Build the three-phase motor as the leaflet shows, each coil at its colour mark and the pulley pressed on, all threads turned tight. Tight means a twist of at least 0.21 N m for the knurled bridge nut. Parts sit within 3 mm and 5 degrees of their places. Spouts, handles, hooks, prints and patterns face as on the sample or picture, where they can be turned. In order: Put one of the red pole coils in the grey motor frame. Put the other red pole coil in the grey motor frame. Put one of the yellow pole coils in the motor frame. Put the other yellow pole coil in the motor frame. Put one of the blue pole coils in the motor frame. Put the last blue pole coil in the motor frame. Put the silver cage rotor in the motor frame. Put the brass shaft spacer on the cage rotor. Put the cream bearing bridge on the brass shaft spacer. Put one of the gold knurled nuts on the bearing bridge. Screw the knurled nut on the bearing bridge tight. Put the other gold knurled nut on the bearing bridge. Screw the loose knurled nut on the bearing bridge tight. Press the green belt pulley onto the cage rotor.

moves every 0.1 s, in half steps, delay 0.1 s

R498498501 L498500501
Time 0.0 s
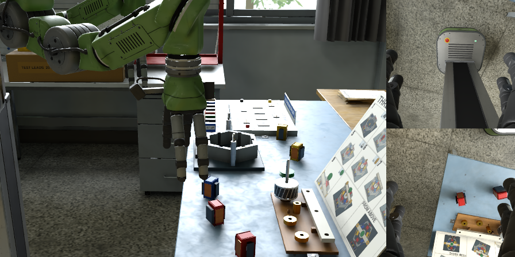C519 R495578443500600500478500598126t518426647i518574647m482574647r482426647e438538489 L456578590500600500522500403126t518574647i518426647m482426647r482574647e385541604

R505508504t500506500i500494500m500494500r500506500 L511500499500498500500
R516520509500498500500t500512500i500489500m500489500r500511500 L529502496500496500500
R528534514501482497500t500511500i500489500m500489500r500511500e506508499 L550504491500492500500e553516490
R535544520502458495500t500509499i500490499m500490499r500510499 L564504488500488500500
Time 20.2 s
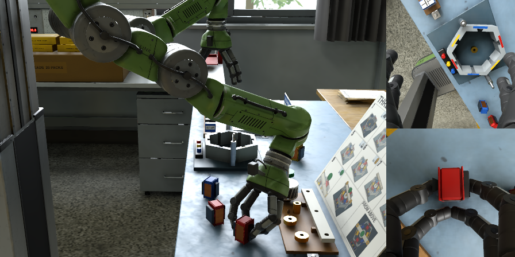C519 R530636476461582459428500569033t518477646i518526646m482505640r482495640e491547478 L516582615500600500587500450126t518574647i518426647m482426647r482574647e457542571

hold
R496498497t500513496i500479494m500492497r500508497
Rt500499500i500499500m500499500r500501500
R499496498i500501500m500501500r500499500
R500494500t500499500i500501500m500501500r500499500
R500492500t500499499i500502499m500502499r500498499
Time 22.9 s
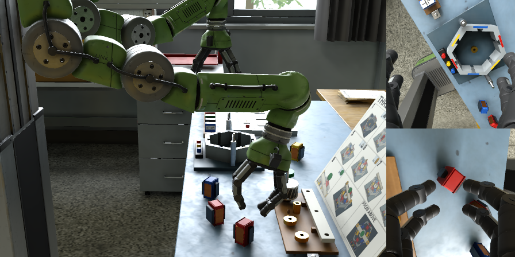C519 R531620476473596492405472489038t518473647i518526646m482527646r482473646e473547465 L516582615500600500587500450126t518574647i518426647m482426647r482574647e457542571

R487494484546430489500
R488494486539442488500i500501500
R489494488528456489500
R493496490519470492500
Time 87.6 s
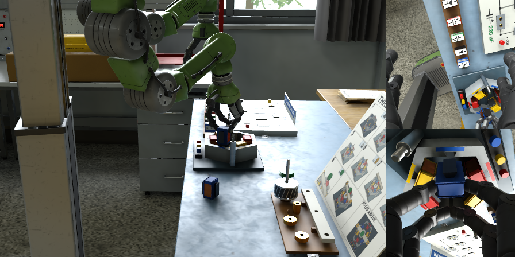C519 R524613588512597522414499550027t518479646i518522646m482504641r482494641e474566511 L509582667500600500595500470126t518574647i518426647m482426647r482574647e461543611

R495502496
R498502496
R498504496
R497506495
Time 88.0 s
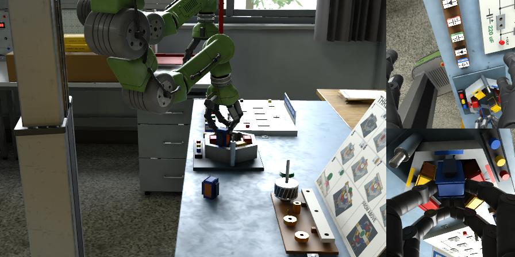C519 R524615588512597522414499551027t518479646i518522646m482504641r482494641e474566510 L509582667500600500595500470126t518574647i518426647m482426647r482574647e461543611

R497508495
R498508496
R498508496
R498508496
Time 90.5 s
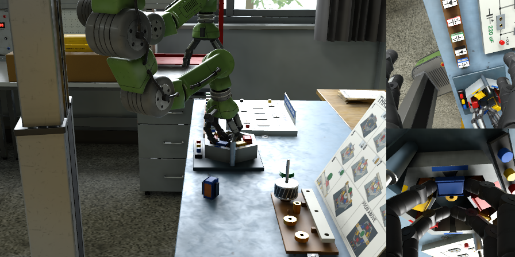C519 R523623587512597522414499551033t518475647i518525647m482507642r482491642e473568509 L509582667500600500595500470126t518574647i518426647m482426647r482574647e461543611

R494442494500496500500t500493500i500506499m500517503r500485503
R483430484500482500500t500496500i500503500m500517504r500485504
R467430472500466500500t500500501m500513503r500488503
R448452453500450500500m500508502r500493502
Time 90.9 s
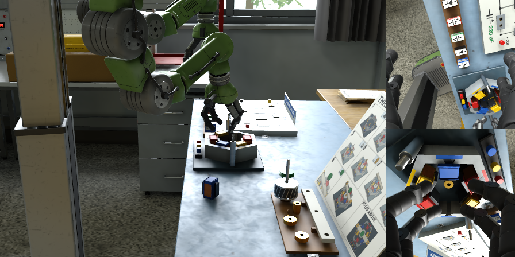C519 R520609584509597524408499540043t518470646i518529647m482524646r482476646e472566507 L509582667500600500595500470126t518574647i518426647m482426647r482574647e461543611

R435476433500436500500r500496501
R442498409500422500500
R460510392498414501500
R480516386498412501500m500501500r500499500
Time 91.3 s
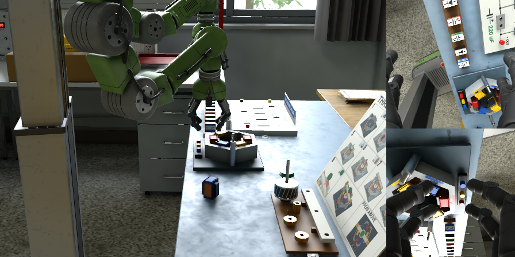C519 R508607566496597525401500485041t518471647i518529647m482528646r482472647e462565494 L509582667500600500595500470126t518574647i518426647m482426647r482574647e461543611

R495520385500412500500
R506522388500420500500
R510522395497430499500
R510522404497444499500
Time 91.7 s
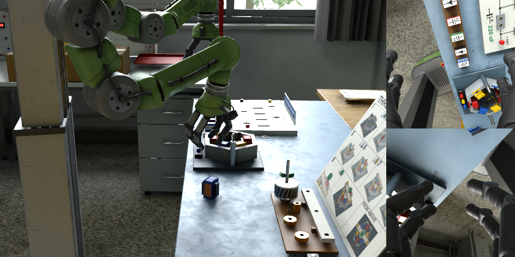C519 R509611542483597519426500432041t518471647i518529647m482528646r482472647e455561490 L509582667500600500595500470126t518574647i518426647m482426647r482574647e461543611

R508522417497458499500
R507522433499476498500
R504520448
R502520470498498501500
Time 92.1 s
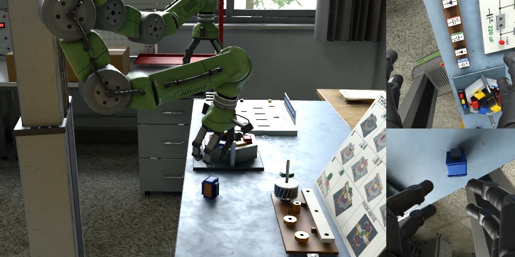C519 R510615527480597516441501419041t518471647i518529647m482528646r482472647e451559491 L509582667500600500595500470126t518574647i518426647m482426647r482574647e461543611

R500518487
R500510496
hold
hold
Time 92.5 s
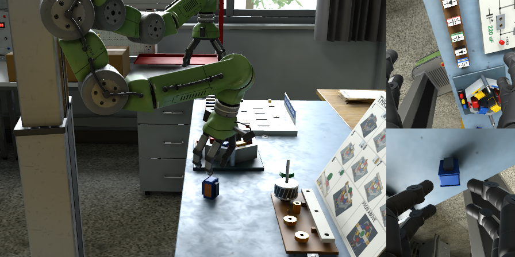C519 R511618526479597515442500419041t518471647i518529647m482528646r482472647e451560491 L509582667500600500595500470126t518574647i518426647m482426647r482574647e461543611

R490514503500494500500
R482530509500488500500
R483538511500488500500
R486540508502492499500
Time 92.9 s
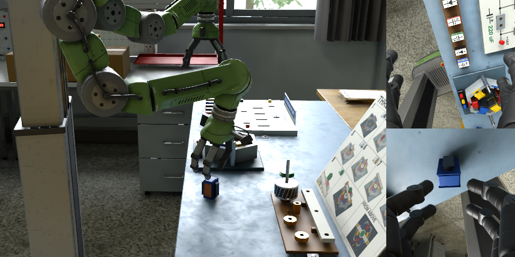C519 R508623528478597513447499415041t518471647i518528647m482528646r482472647e451561490 L509582667500600500595500470126t518574647i518426647m482426647r482574647e461543611

R493532504
R498520501
R499508498499500498500
R496502497
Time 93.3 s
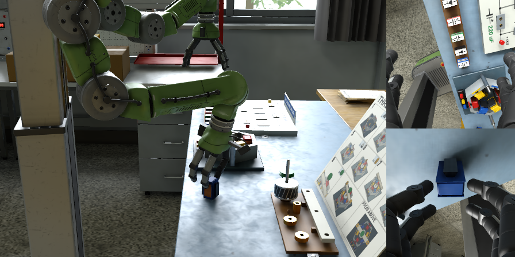C519 R507629528478597513448500414041t518471647i518528647m482528646r482472647e451562490 L509582667500600500595500470126t518574647i518426647m482426647r482574647e461543611

hold
hold
Rt500504500i500497500m500497500r500503500
Rt500509500i500491500m500492500r500508500
Rt500503500i500498500m500498500r500502500
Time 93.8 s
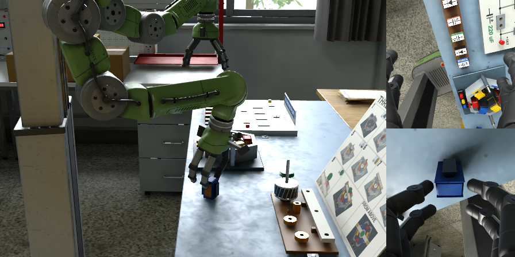C519 R507629528478597513448500414037t518474647i518527647m482527646r482473647e450562490 L509582667500600500595500470126t518574647i518426647m482426647r482574647e461543611

Rt500508497i500488497m500489497r500512497
Rt500517493i500475490m500477491r500524491
Rt500527487i500463481m500465482r500535482
Rt500527487i500463480r500528484
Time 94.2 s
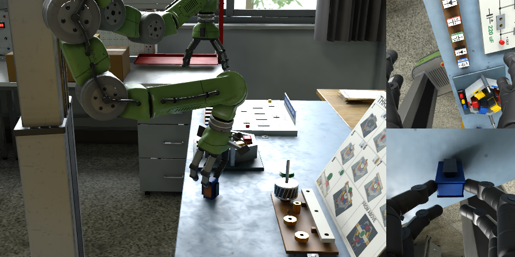C519 R507629528478597513448500414028t518478646i518522646m482509641r482492641e450562490 L509582667500600500595500470126t518574647i518426647m482426647r482574647e461543611

Rt500529487i500460479m500480489r500520489
Rm500480490
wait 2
R503480501
R510462506500496500500
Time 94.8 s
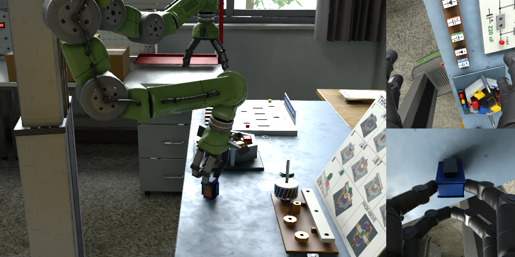C519 R507628528478597513448500414027t518479646i518522646m482505640r482495640e451562490 L509582667500600500595500470126t518574647i518426647m482426647r482574647e461543611

R528450519500480500500
R548444531500462500500
R566446542500440500500
R573452552500422500500
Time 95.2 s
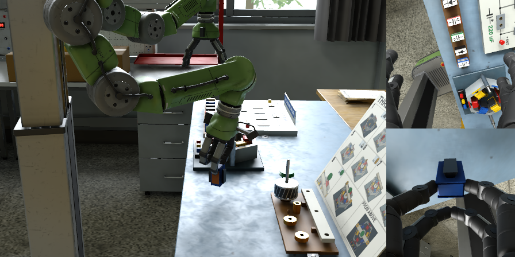C519 R515618533476597508467500406027t518479646i518522646m482505640r482495640e464559496 L509582667500600500595500470126t518574647i518426647m482426647r482574647e461543611

R570456558500416500500
R561460563500412500500
R548464569501410497500
R540468574501412497500
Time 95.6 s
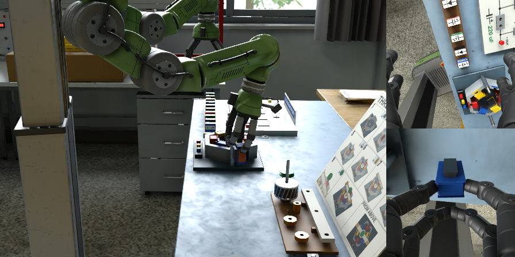C519 R530609546475596491531499405027t518479646i518522646m482505640r482495640e483549510 L509582667500600500595500470126t518574647i518426647m482426647r482574647e461543611

R532470576502420499500
R525472577502428499500
R520478571502442499500
R514480565502456499500
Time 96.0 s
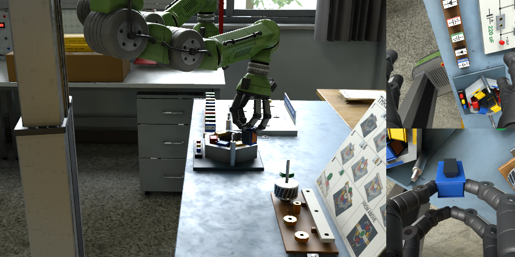C519 R537604563484596479578499438027t518479646i518522646m482505640r482495640e492541524 L509582667500600500595500470126t518574647i518426647m482426647r482574647e461543611

R510484553502476499500
R507486542502490499500
R503490528
R502492517
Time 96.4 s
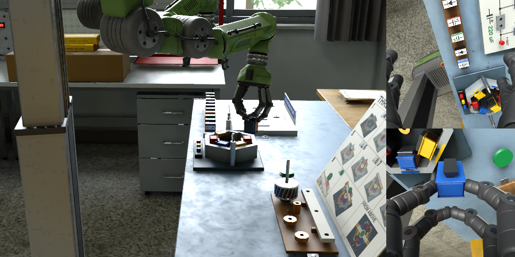C519 R540601575488596476588499452027t518479646i518522646m482505640r482495640e496537532 L509582667500600500595500470126t518574647i518426647m482426647r482574647e461543611

hold
R500496500
R499498498502500499500
hold
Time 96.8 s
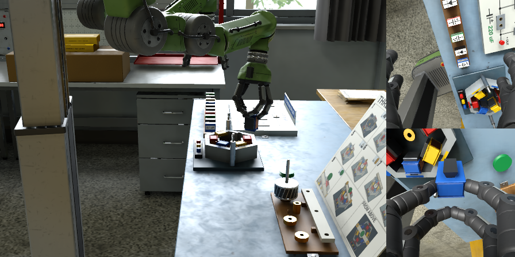C519 R540601576488597477588499452027t518479646i518522646m482505640r482495640e496537533 L509582667500600500595500470126t518574647i518426647m482426647r482574647e461543611

hold
B499507500
B498519499
B497532498
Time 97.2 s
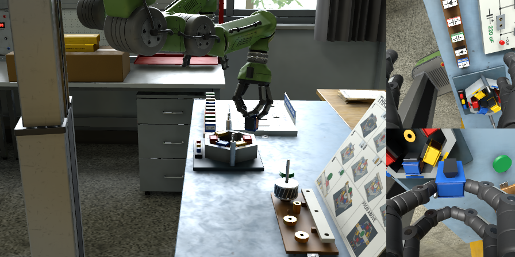C519 R540601577488597478588500452027t518479646i518522646m482505640r482495640e495537536 L509581668500600501595500470126t518574647i518426647m482426647r482574647e460543615

B496541498
B495545498
B495543498
B496537498
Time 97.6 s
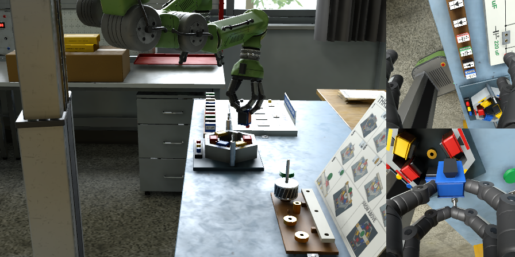C519 R534601595488597477587499451027t518479646i518522646m482505640r482495640e490537553 L504582686500600500595500469126t518574647i518426647m482426647r482574647e455543632

B497526498
B499512499
hold
hold
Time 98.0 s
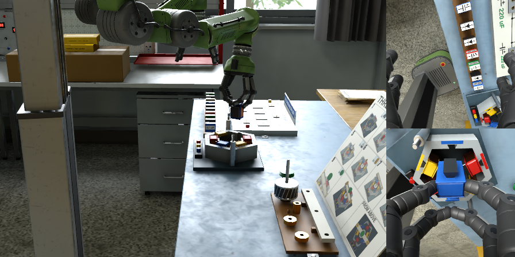C519 R532601604488597477587499451027t518479646i518522646m482505640r482495640e488537559 L502582695500600500595500469126t518574647i518426647m482426647r482574647e453543639

hold
hold
hold
hold
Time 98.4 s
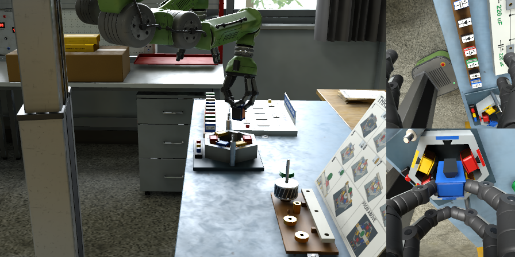C519 R532601602488597477587500451027t518479646i518522646m482505640r482495640e488537560 L502582693500600500595500469126t518574647i518426647m482426647r482574647e454543639

hold
hold
hold
R499516494
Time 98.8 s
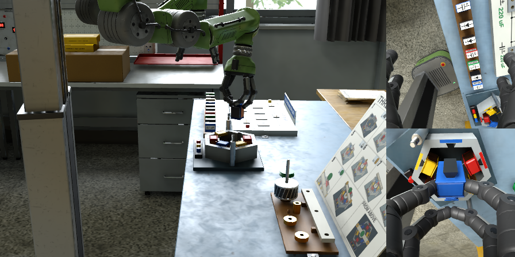C519 R532601603488597477587499451027t518479646i518522646m482505640r482495640e488537560 L502582694500600500595500469126t518574647i518426647m482426647r482574647e453543639

R500536496e504510503
R501546497e504510500
R501542497503500501500
R500532496
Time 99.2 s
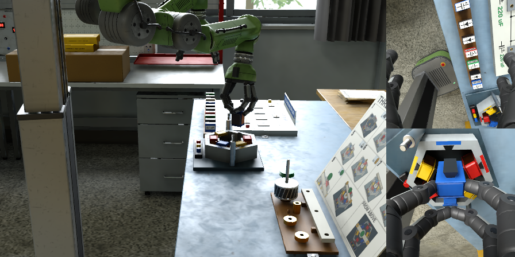C519 R533609603487597477587500451027t518479646i518522646m482505640r482495640e489540560 L502582694500600500595500469126t518574647i518426647m482426647r482574647e453543639

R500516496
R500506496
hold
hold
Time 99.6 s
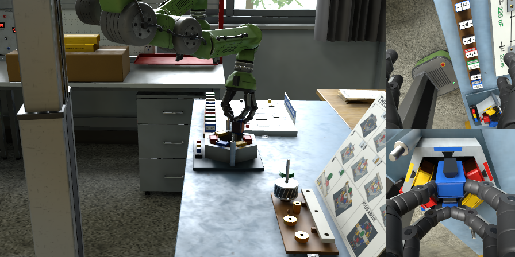C519 R533613602487597478587500451027t518479646i518522646m482505640r482495640e489541560 L502582694500600500595500469126t518574647i518426647m482426647r482574647e453543639

hold
hold
R497498499
R496500500499500498500
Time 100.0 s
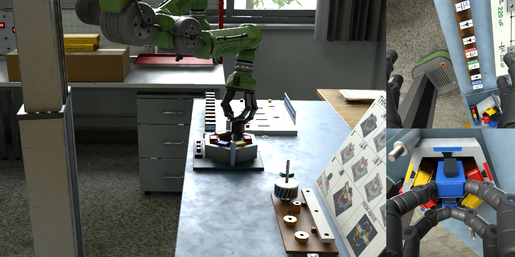C519 R533613602487597478587500451027t518479646i518522646m482505640r482495640e489541560 L502582694500600500595500469126t518574647i518426647m482426647r482574647e453543639

R495502503
R495502503499500498500t501527488i500459478
R496502500
R497502499
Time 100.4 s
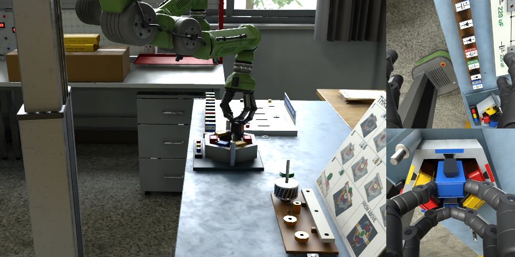C519 R532614603488597477587499451027t519479646i518522646m482505640r482495640e488542561 L502582694500600500595500469126t518574647i518426647m482426647r482574647e453543639

R500504500
R500506500
R500508500
R499508498
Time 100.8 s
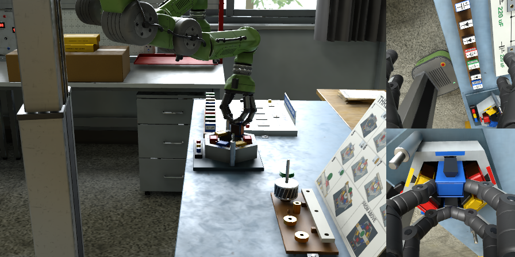C519 R532616603488597477587499451027t519479646i518522646m482505640r482495640e489542561 L502582694500600500595500469126t518574647i518426647m482426647r482574647e453543639

R499506498
R499508498
R499508498
R499508498
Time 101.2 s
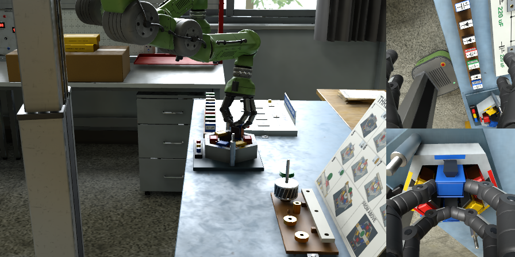C519 R532618604488597477587499451027t519479646i518522646m482505640r482495640e489543561 L502582694500600500595500469126t518574647i518426647m482426647r482574647e453543639

R499508498
R499508498
R499506498
R499508498
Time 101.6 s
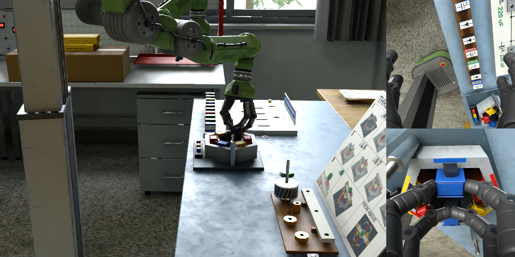C519 R533621604488597477587499451027t519479646i518522646m482505640r482495640e489544562 L502582694500600500595500469126t518574647i518426647m482426647r482574647e453543639

R499508498
R497508499
R497508499
R499508498
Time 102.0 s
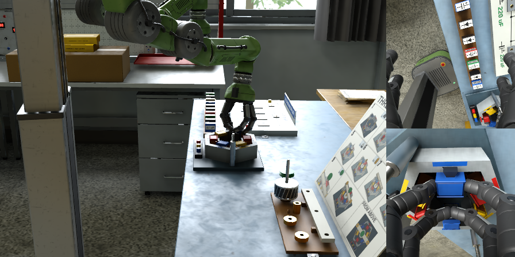C519 R532623604488597477587499451027t519479646i518522646m482505640r482495640e490544562 L502582694500600500595500469126t518574647i518426647m482426647r482574647e453543639

R499508498
R499506498
R499502498
Rt499528488i501460478
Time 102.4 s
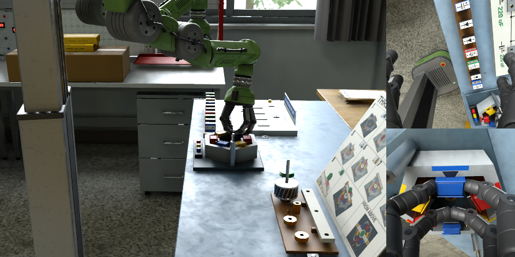C519 R532625604488597477587499451027t519479646i518522646m482505640r482495640e490545562 L502582694500600500595500469126t518574647i518426647m482426647r482574647e453543639

R499498498i501460478
Ri501460478
R498500496t500521492i501468485m500485492r500515492
Rt500507498i500488497m500495498r500506498
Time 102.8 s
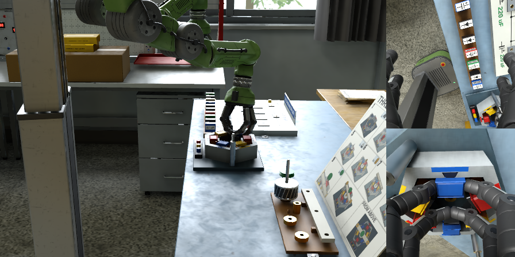C519 R533625604488597477587499451028t518479646i518522646m482505641r482495641e490545562 L502582694500600500595500469126t518574647i518426647m482426647r482574647e453543639

R496498497t500499500i500500501m500501500r500499500
R496496497t500499500i500501500
Rt500498499i500501499m500501499r500499499
R499488498t500498500i500501499m500502500r500498500
R499478498t500495500i500505500m500508502r500492502
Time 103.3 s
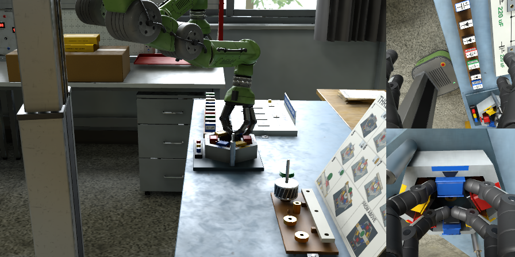C519 R532625604488597477587499451033t518476646i518525646m482507641r482493641e490545562 L502582694500600500595500469126t518574647i518426647m482426647r482574647e453543639

R498460496t500490500i500511500m500520504r500480504
R498444492500502500500t500485500i500516500m500526504r500473504
R503434476502514499500t500490500i500511500m500522503r500478503
R510432456504530498500i500505500m500514502r500486502
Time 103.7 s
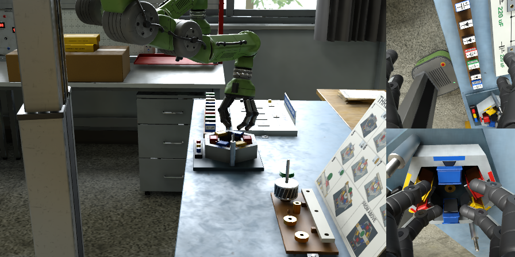C519 R533615603488597478586499449058t518463646i518537646m482528645r482471645e488542559 L502582694500600500595500469126t518574647i518426647m482426647r482574647e453543639

R520446428504548498500m500507501
R527466406504562495500
R529482394505576493500r500498500
R529492389505584493500
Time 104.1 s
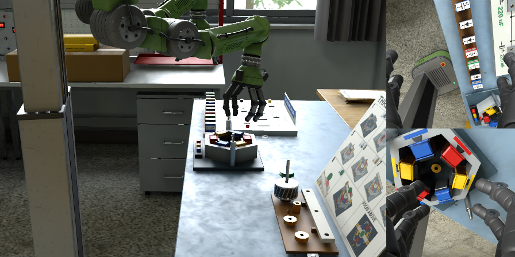C519 R538605587485598488560499420062t518461646i518539646m482538646r482462647e485544545 L502582694500600500595500469126t518574647i518426647m482426647r482574647e453543639

R528496392504588491500m500501500
R527496397502588490500
R526496400499588489500
R527496397497588490500
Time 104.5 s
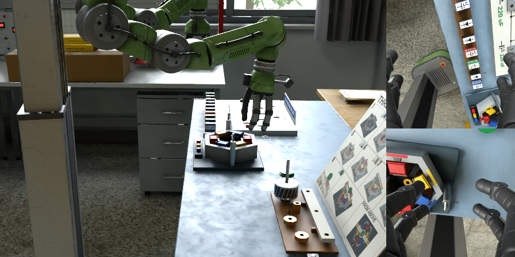C519 R544604564488599501498501400062t518461646i518539646m482539646r482461647e480550533 L502582694500600500595500469126t518574647i518426647m482426647r482574647e453543639

R528496395494586489500
R528496395494584489500
R527496397494576492500
R527498402494564494500
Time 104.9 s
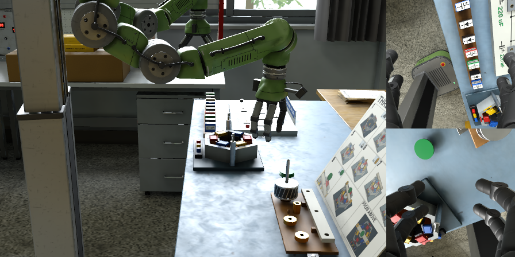C519 R551603542497600504438501422062t518461646i518539646m482539646r482461647e478553526 L502582694500600500595500469126t518574647i518426647m482426647r482574647e454543639

R525498412495546496500
R521500425494532497500
R516506441495516498500
R512508455
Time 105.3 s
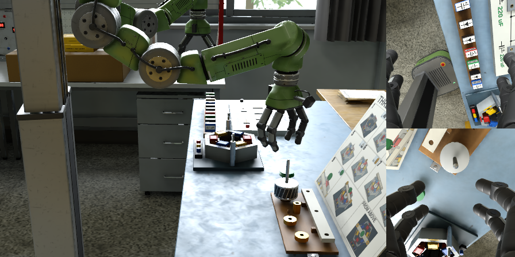C519 R556603524500600501416501446062t518461646i518539646m482539646r482461647e480554523 L502582694500600500595500469126t518574647i518426647m482426647r482574647e454543639

R505512472500500500500
R501514488
hold
hold
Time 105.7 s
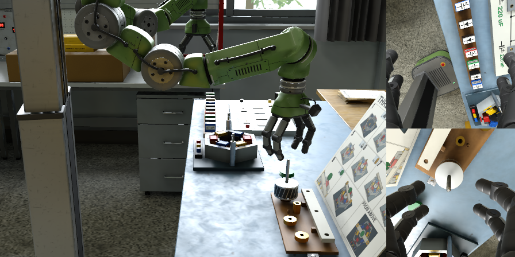C519 R558606519500600501416500446062t518461646i518539646m482539646r482461647e481554522 L502582694500600500595500469126t518574647i518426647m482426647r482574647e453543639

hold
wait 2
R498500501
hold
hold
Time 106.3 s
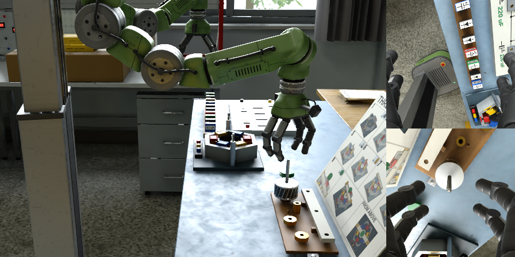C519 R558606519500600500416500446062t518461646i518539646m482539646r482461647e481554522 L502582694500600500595500469126t518574647i518426647m482426647r482574647e453543639

hold
R498520501
R500542500
R502556499
R502560499
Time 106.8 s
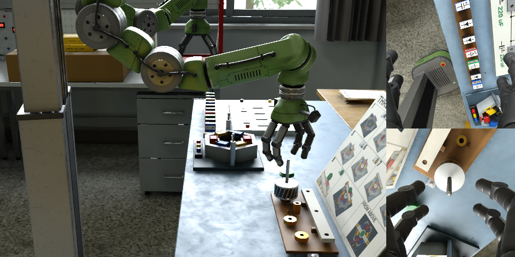C519 R558612519500600500416500446062t518461646i518539646m482539646r482461647e481557522 L502582694500600500595500469126t518574647i518426647m482426647r482574647e453543639

R500560500
R499554498499500498500
R499540498
R497526499
